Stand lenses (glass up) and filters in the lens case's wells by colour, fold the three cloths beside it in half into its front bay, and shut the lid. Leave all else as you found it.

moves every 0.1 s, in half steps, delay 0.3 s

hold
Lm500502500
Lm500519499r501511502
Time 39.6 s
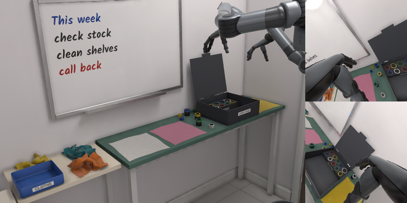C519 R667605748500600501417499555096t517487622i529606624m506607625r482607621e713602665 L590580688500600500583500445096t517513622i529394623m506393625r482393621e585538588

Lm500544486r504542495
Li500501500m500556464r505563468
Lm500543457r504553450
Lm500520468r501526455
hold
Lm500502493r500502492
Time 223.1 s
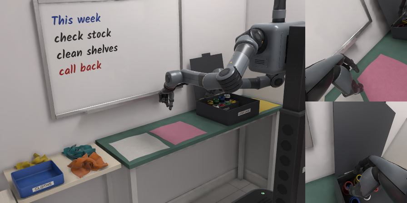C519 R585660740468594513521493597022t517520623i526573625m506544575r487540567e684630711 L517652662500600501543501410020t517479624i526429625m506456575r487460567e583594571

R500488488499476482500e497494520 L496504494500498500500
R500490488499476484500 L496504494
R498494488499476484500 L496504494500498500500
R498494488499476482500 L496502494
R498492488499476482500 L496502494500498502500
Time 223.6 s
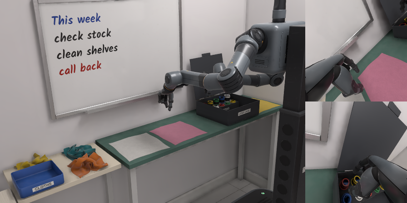C519 R585656736482598507497493600022t517520623i526573625m506544575r487540567e683628715 L516653660499600502544502410020t517479624i526429625m506456575r487460567e584594570

R500492490499480486500 L496502496
R500494492498482488500 L498502496500498500500
R498496494500486490500 L498502498
R498498496500492494500 L498500498
R500498498500496498500
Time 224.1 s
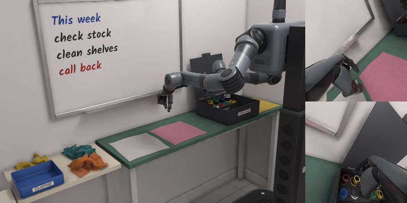C519 R586654733496600503476496597022t517520623i526573625m506544575r487540567e681627718 L515654659498600502546502411020t517479624i526429625m506456575r487460567e585594570

hold
hold
hold
L500500502
R500500498 L500500504 B500500502
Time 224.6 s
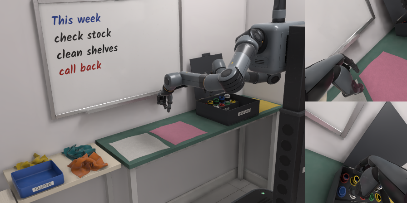C519 R586654732499600503470497595022t517520623i526573625m506544575r487540567e681627719 L515654659499600502546502411020t517479624i526429625m506456575r487460567e584594570

R498500498 L502500504 B500500504
R496500496500498500500 L502500504 B500500506
R494500494 L502500506502502500500 B500500508
R494500494500498500500 L502500510 B500500510
R494500494 L501500514500502500500 B500500511
R496500496500498500500 L501500518500504500500 B500500512
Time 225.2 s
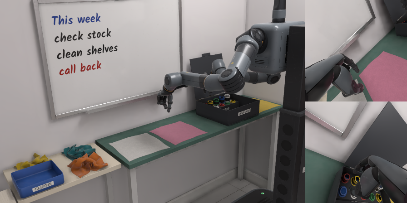C519 R584654731499600503468497595022t517520623i526573625m506544575r487540567e679627719 L515654658498600502547502412020t517479624i526429625m506456575r487460567e585595569

R498500498 L501500524500504500500 B500500514
R496500498 L501500526500504500500 B500500516
R496500496500498500500 L501498528500506500500 B500500517
R496500494 L503498532500506500500 B500500518
L503498536500506500500 B500500519
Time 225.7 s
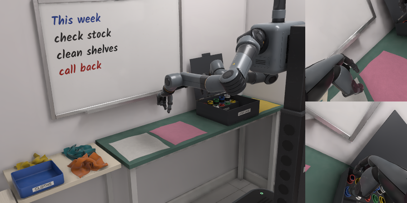C519 R579654725499600503462497593022t517520623i526573625m506544575r487540567e675626719 L514654655498600502548503413020t517479624i526429625m506456575r487460567e586596568

R498498496 L505500538500508500500 B500500521
R498498496 L503500540500508500500 B500500521
R496500496500498500500 L502500542500508500500 B500500522
L502500546500508502500 B500500523
R498500498 L504498548502508502500 B500500524
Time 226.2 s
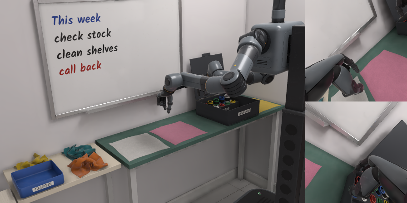C519 R572654717499600503455497589022t517520623i526573625m506544575r487540567e669626718 L514654654499600502549502413020t517479624i526429625m506456575r487460567e586598566

L504498548502510500500 B500500524
R500500498 L504498550500510500500 B500500524
L502500550500510500500 B500500524
L502500552500510500500 B500500525
R500500500 L504498552500510500500 B499500525
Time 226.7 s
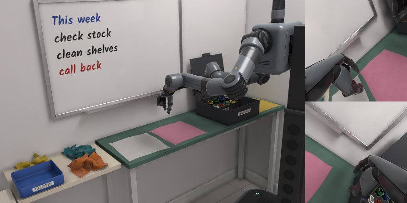C519 R567654708499600503447497585022t517520623i526573625m506544575r487540567e662626718 L514654653498600502549503413020t517479624i526429625m506456575r487460567e586600565

L504498552500508500500 B499500524
L504500552502508500500 B500500524
L504500552502510500500 B500500523
R500500502 L502500552500510500500 B500500523
R502500504 L502498550500510500500 B500500522
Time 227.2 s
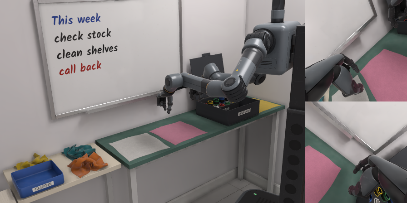C519 R561654697498600503439497579022t517520623i526573625m506544575r487540567e656626717 L514654652498600502550503413020t517479624i526429625m506456575r487460567e587604565

L504498548500510500500 B500500521
R502498502 L504500546500508500500 B500500519
R502498504 L504498546500508500500 B500500518
L502498544500508500500 B500500518
R502500504500502500500 L503500540500508500500 B500500517
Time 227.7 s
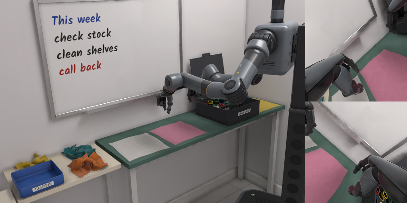C519 R558654689498600502433497574022t517520623i526573625m506544575r487540567e651626715 L514654653499600502549502413020t517479624i526429625m506456575r487460567e587606566

R502500504 L503500536502506502500 B500500515
R502500504 L503498534502506502500 B500500513
R502500506500502500500 L503498534500506500500 B500500511
R502500506 L503500530500506500500 B500500510
R502500508 L501500526500504500500 B500500508
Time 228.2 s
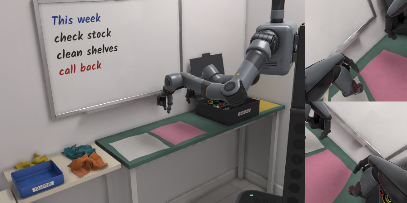C519 R556654683498600502429497570022t517520623i526573625m506544575r487540567e647626715 L514654654498600502549503413020t517479624i526429625m506456575r487460567e588608568

R502500506 L501500522500504500500 B500500507
R502500506500502500500 L501498518 B500500505
R504500506 L501500514500502500500
R504500508500502500500 L502500510500502500500
R502500508 L502500510500502500500
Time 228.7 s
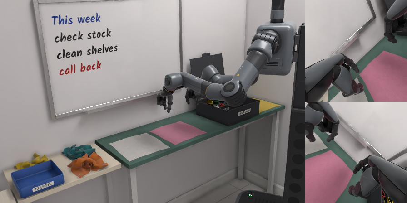C519 R555654681498600502428497569022t517520623i526573625m506544575r487540567e646627714 L514654656498600502548503412020t517479624i526429625m506456575r487460567e587609569

R502500506500502500500e498498508 L502500510500502500500
hold
hold
hold
Li500499500
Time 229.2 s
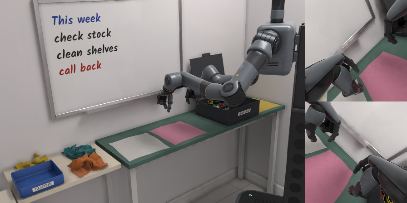C519 R556654683498600502429497570022t517520623i526573625m506544575r487540567e646627716 L515654659498600502546503411020t517479624i526429625m506456575r487460567e586609571

Lt500504501i501494501m500500505r500500502
Lt500515502i502482502m500497522r500501516
Lt500526500i502475500m500474542r500486541
Lt500528498i502476498m500442543r497456552
Lt500521496i502481496m500441527r495441538
Lt500511497m500466508r495446515
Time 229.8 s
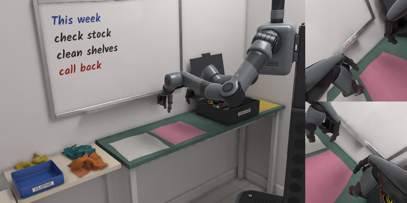C519 R556654683498600502429497570022t517520623i526573625m506544575r487540567e646626716 L515654659498600502546503411054t517497625i528408627m506445608r487457595e586609571

Lm500484500r497471500
Lm500494499r499487498
hold
hold
Lr500499500
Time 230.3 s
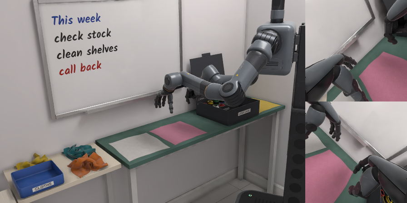C519 R556654683498600502429497570022t517520623i526573625m506544575r487540567e646626716 L515654659498600502546503411096t517512622i529394623m506394625r482395621e586609571

Rt500496501i501506502m500500506r500500502
Rt500485502i501515502m500506524r500498515
Rt500475500i502525500m500529543r500510540
Rt500473498i502524498m500552543r497548552
Rt500481497i502517497m500557526r495563539
Ri501509497m500534507
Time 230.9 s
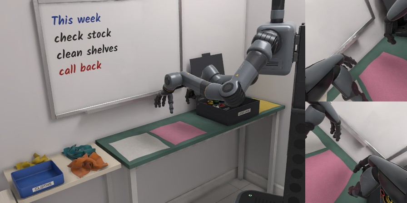C519 R556654683498600502429497570046t517506625i527588627m506549599r487538583e646626716 L515654659498600502546503411096t517513622i529394623m506393624r482393621e586609571

Rt500496499m500518500r497529500
Rr499512498
hold
hold
R500506502t500502501i500499500m500498500r500498499 L500506500t500490502i499508502m500504500r500503500
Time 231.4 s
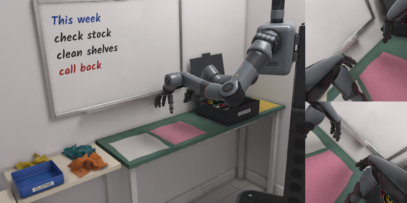C519 R556654683498600502429497570096t517488622i529603625m506604625r482603622e646626716 L515654659498600502546503411096t517513622i529394623m506393624r482393621e586609571

R498514502t500508502i499494500m500492500r501492500 L500514500t500485502i499514502m500509500r501508500
R494522502t500511502i499490500m500489500r501489500 L500522500t500482501i498516501m500513500r501511500
R492528502t500513501m500489499r501488500 L500528500t500487500i499512500m500513500r501511500
R492536502i499492499m500489499r501489500 L500536500t500488500i499511500m500513500r501511500
R492542502t500506500i499491500m500489500r501489500 L500542500t500492500i499510500m500512500r501511500
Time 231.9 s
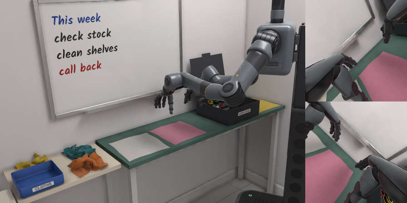C519 R555656683498600502429497570092t517491623i528597626m506602625r483601621e646627716 L515656659498600502546503411084t517502623i528404625m506399624r483399621e587610571

R490544504498500500500i499490500m500488500r501488500 L500546500t500494500i500505500m500511500r501511500
R490544504t500503498i500496500m500490500r500495500 L500546500t500497500i500504500m500505500r501509500
R490544504t500508499i500497499m500495500r500495500 L500546500t500501500i500501500m500501500r500505500
R490544502t500510500i500497500m500497500r500497500 L500546500t500495500i500504500r500503500
R490544502t500504500i500495500m500498500 L500544498t500499500i500501500m500502500
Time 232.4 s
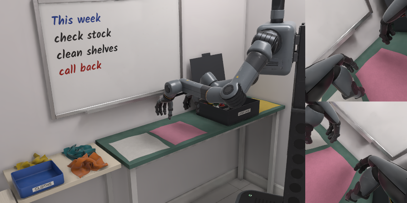C519 R553667684499600502429498570064t517503624i527582625m506584625r484583621e646627715 L515667659498600502546503411053t517487623i527419625m506418624r484416621e588613574

R490544504i500498500m500499500e492496500 L500544498t500496500i500503500m500502500
R490544504498500498500t500501500i500499500 L500546500498500500500t500501500i500499500m500503500
R490542504t500511499i500495499m500497499 L500544500m500501500
R492538504t500502500i500501500m500499500 L500538500
R494532502t500501500m500501500 L500532500
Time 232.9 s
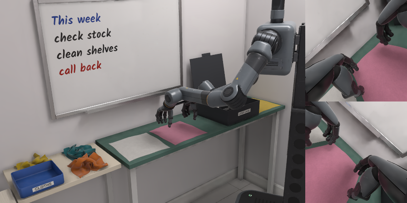C519 R550679684499600502429498570052t517511624i526578625m506580625r484580621e645626714 L515679658499600502546502411047t517484623i526422625m506419624r484420621e589615577

R496522502 L500522500
R496516502m500501500 L500516500
hold
R500502500
hold
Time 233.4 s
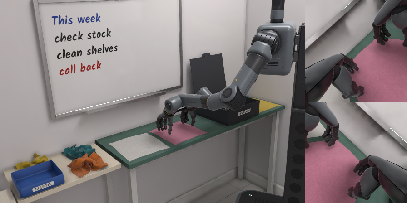C519 R548688685500600501429499570049t517514624i526579625m506580624r484580621e643626712 L515689658499600501546502411049t517486623i527421625m506420624r484420621e590617580

hold
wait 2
R500504500 L500504502
R500510502500498502500 L500508504
R500512502 L500508504
R500510502 L500508502
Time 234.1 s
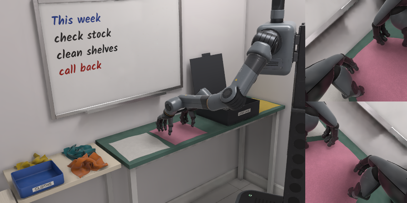C519 R548689685499600501429499570049t517514624i526579625m506580624r484580621e643626712 L514689658499600501546502411049t517486623i527421625m506420624r484420621e590617580

R500508500 L500508500
R500508500 L500508500
R500506500 L500508500
hold
hold
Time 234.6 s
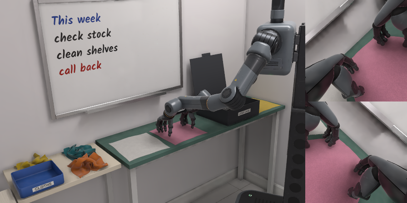C519 R548692686499600501428499570049t517514624i526579625m506580624r484580621e643626712 L514692659499600501546502411049t517486623i527421625m506420624r484420621e589617582

hold
R500502500 L500500500
R500504500 L500504500
R500506500 L500506500
R500506500 L500508500
R500506500 L500506500
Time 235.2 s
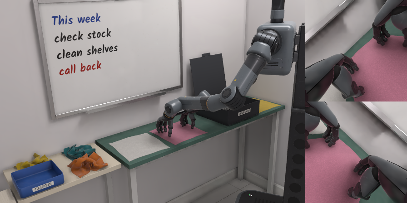C519 R548692686499600501428499570049t517514624i526579625m506580624r484580621e643626711 L514692659498600501546502411049t517486623i527421625m506420624r484420621e589618582

R502508500 L500506500
L500508500
hold
hold
Rt500498500
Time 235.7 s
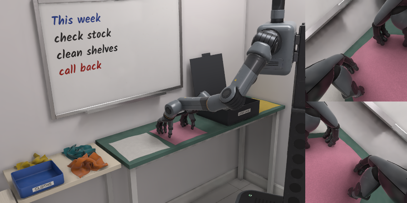C519 R548693685499600500428499570048t517515623i526579625m506580624r484580621e643626711 L514693659498600501546502411049t517486623i527421625m506420624r484420621e589618583

L500508500498500498500
R500508502498500498500 L500508500496500498500
L500508500496500498500t501500501
R500508500498500498500 L500508500496500498500
R500510500
Rt500498500
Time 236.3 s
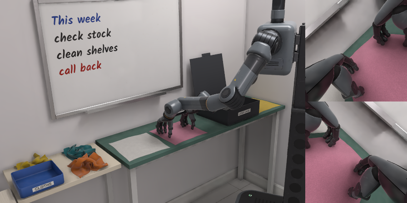C519 R548693686499600499428500570048t517515623i526579625m506579624r484580621e643626711 L514693659499600499546499411049t517486623i526421625m506420624r484420621e588618584

Rm500500501
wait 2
Rt500503500i500497500m500497500r500497500 Lt500497499i500503500m500503500r500504500
R500508500t500505500i500495500m500495500r500495500 Lt500495499i500505500m500505500r500505500
Rr500495500 L500510498r500505500
Rt500505500i500495500r500495500 L502510496t500496500i500505500m500504500r500506500
R502508498t500504500i500495500m500495500r500495500 L502510492t500496500i500505500m500504500r501506500
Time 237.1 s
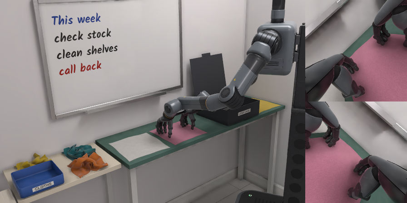C519 R547693686499600499428500570048t517514623i526578625m506579624r485578621e643626711 L514693659500600498546499411047t517485624i526422625m506422624r485422621e588618584

Rt500504500r500495500 Lm500504500r501506500
Rt500504500i499494500m500495500r500495500 Lt500496500i500501500m500504500r501506500
Rt500504500m500495500r500495500 Lt500496500m500504500r501506500
Rt500505500i499494500m500495500r500494500 Lt500496500m500504500r501506500
Rt500505500i500498499m500495500r500495500 Lt500495500i500501500m500504500r501506500
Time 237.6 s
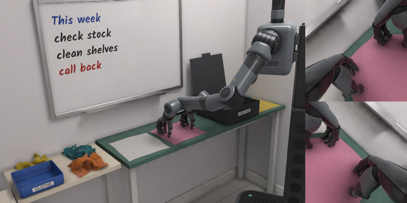C519 R547693686499600499428500570041t516518624i526575625m506576625r485570621e643626711 L514693659500600499546499411038t517480623i526423625m506428624r485431621e588618584

Rt500505500m500494500r500494500 Lt500495500i500501500m500504500r501506500
Rt501505500m500499500r500494500 Lt500495500i500501500m500504500r501506500
Rt501505500i500501500r501494500 Lt500494500i500501500m500504501r501506499
Rt500505500r501494500 L500510498t500493500i500501500m500504501r501506499
Rt500505500r501494500 Lt500498499i500501500m500505500r501506500
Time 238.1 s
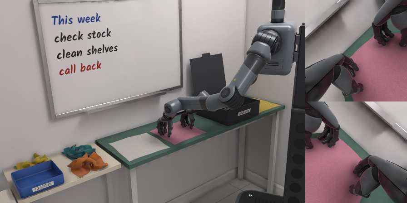C519 R547693686499600500428500570033t516524624i526573624m506573625r486562621e643625711 L514693659500600498546499411034t517478624i526421625m506434624r486440621e588618584

Rt500506499m500499499r501494500 L500508498t500498499m500506499
Rt500506499r501494500 Lm500504499r500505500
Rt501504499r500504500 L500510498t501487497i500506499r499488500
R502508502t502513496i500494499m500496499r499516499 Lt502478494i499511498m500503498
Rt503522493i499489498m500493499 Lt502473491i499515497m500505497
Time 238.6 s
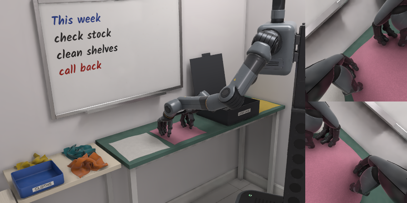C519 R547693685500600499428500570030t516528624i526573625m506574624r487552622e643626711 L514693659500600498546498411028t517475624i526421625m506441624r487449621e588618584

R500506504500502498500t503525491i499485497m500492499 Lt502481493i499514498m500505497r500496500
R502506502m500494499r500503500 Li499512498m500504498r500501500
R500498498500498500500t501509497i499490498m500495499r500498500 L500500498500500500500t498515508i501494502m500500503r501506500
R500498498500498502500m500495499 Lt497516508
Rt501504499i500494498m500496499r500497500 Lt498513507m500500503r501506500
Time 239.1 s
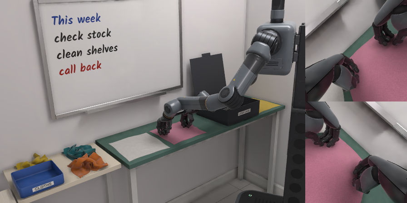C519 R547693686500600499429501570000t519551616i525562622m506567623r486568621e643626711 L514694660500600498546499411000t519448615i525433623m506446622r486437621e588618584

Rt501506498i499493498m500497499r500497500 Lt499501502m500504501r501506500
Rm500497500r500497500 Lm500505500r501506500
Rt501506498i499492498 L500502500t500508500i499511500m500488499r499492499
R500496498t501506497m500498500r500498500 L500498498t500515500i499506500m500481499r499487500
R500492498t501507497i499491497r500498500 L500494496t500521500i500499499m500474499r498482500
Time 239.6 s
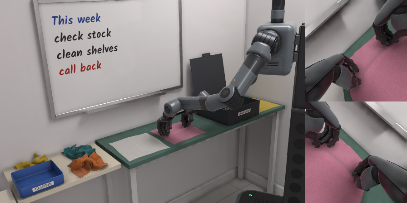C519 R547693686499600499428500570000t518553617i525561623m506561622r486563621e643626711 L514693660500600499546499411008t517461624i526425625m506448625r487446622e588618584

R500490500i499491497m500498499r500498500 L500492498t500520500i501487499m500481500r499484500
R500490502 L500490502t500520500i502483500m500483500r498481500
R500492502t499486506i500502501m500501502r500498500 L500492502t500519499i502482500m500484500r499485501
Rt499488507i500500502m500500503r500496500 L500494500t500519500i502483500m500483500r498480500
Ri500499501m500499502 Lt500517500i502483500m500482501r498481499
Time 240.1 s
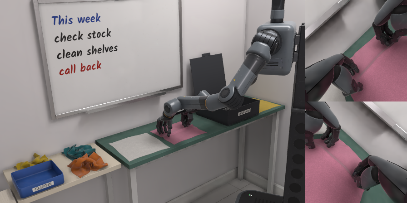C519 R547691685499600499428500569000t518554617i525561623m506560622r486561621e643626712 L514692660500600499546499411049t517485624i527420625m506420624r485424621e588617584

Rt500497502i500497500m500496500r500496500 Lt500516498i501488499m500484500r498483499
Ri499495500m500495500r500496500 Li501493499
Rm500495500r500496500 Li500496499r499494500
Ri500496500m500495500r500496500 Lr500496500
Ri499494500m500495500
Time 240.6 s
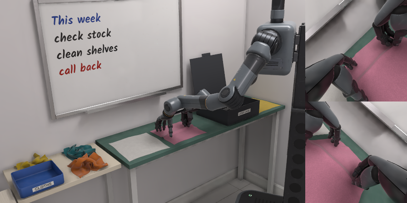C519 R547691686499600499428500570000t517542624i525559624m506557624r487556621e643626712 L514691660500600499546499411096t517511622i529399625m506395625r482397621e588617583

hold
Rt501510497i500494498m500498499
Rt502518493i499491495m500496497
Rt501509497i500496498m500498499
Rt501503499i500498499m500499499
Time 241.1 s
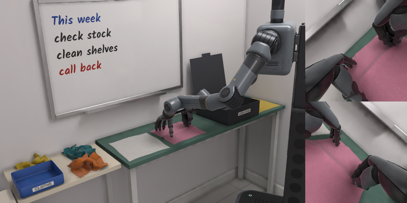C519 R547691686499600499428500570000t517541624i524554625m506552625r487552621e643626712 L514691660500600499546499411096t517513622i529394623m506393624r482393621e588617583

Rm500499500
Rt500502499i500498499
hold
hold
hold
hold
hold
hold
Ri500497499
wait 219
R502500500502502500500 L502498496502500502500
R504500500504502502500t500493502i501507502m500509502r499509503 L502496494504502502500
Rt500468504i502527504m500526504r497531505
Rt498452501i504545501m500545502r496544503
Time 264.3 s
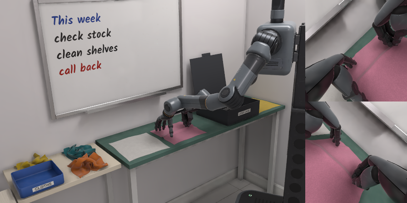C519 R547691686499600499429500570000t517543623i524554624m506552625r487552621e643626712 L514691659499600499546499411096t517513622i529394623m506393624r482393621e589617583

Rt501452497m500544499r496543498 L500500500
Rt501469495i503527495
Rm500515496r499514496
R500500500m500506498 L500502500
R500502500
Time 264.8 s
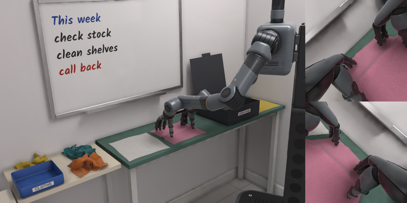C519 R547691686498600501429498570092t517492623i528600626m506601627r483601623e644626711 L514691659499600500545501411096t517513622i529394623m506393624r482393621e589617582

L502502500
R500502500
R500502500 L500502500
R500504500 L500504500
R500504500
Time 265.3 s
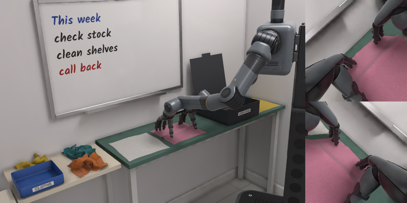C519 R547691686498600501429498570096t517487622i529606624m506607625r482607621e644626711 L514691659499600500545501411096t517513622i529394623m506393624r482393621e589617582

R500504500 L500504500
R500504500 L500504500
hold
hold
hold
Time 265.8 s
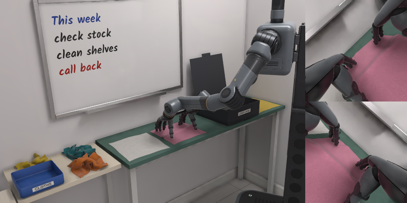C519 R547692686499600501429498570096t517487622i529606624m506607625r482607621e643626711 L514692659499600500545501411096t517513622i529394623m506393624r482393621e589617582

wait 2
R502502500 L500504500
R502506500 L500506500
R500508500 L500506502
R500506500 L500506502
R500506500 L500508500
R500508500 L500508500
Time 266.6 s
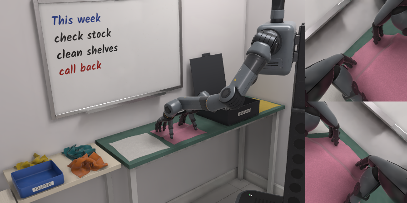C519 R548693686498600501429498570096t517487622i529606624m506607625r482607621e643626711 L514693659499600500545501411096t517513622i529394623m506393624r482393621e589618583

L500508498
L500510498500500500500
Lm500499500
hold
hold
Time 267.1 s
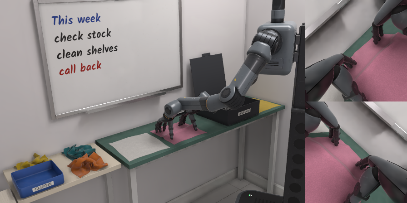C519 R548693686498600501429498570096t517487622i529606624m506607624r482607621e643626710 L514694659498600500545501411096t516514621i529394623m506394624r482393621e589618584

Lt501499500m500498500
hold
Lt501498501
Rm500499500 Lt501498501
Lm500498501
Lt501498500
hold
Rm500499501 Lt501497500m500498500
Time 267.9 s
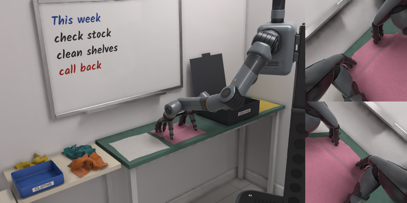C519 R547693686498600501429498570096t517487622i529606624m506607624r482607621e643626710 L514694659498600500545501411096t517513622i529394623m506393624r482393621e589618584

Lt501496501
Lt501496501
Lt502495502
Lt502494502
hold
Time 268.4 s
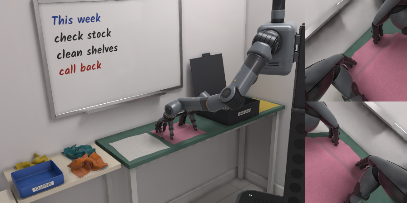C519 R548693686498600501429498570096t517487622i529606624m506607625r482607621e643626710 L514694659498600501545501411096t517512622i529394623m506392625r482393621e589618583

Lm500500499
Lt501496501
Lt501496500
hold
Rt501501500 Lm500501501
Lt501497501
hold
Rm500498500
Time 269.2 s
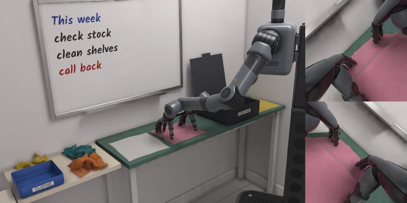C519 R548693686498600501429498570096t517487622i529606624m506607625r482607621e643626710 L514694659499600500545501411096t518511621i529394623m506392624r482393621e589618584

Rt501502500
Lm500501500
Rt501503501
Rt501503501
Rt501504501
Rt501505501m500497501
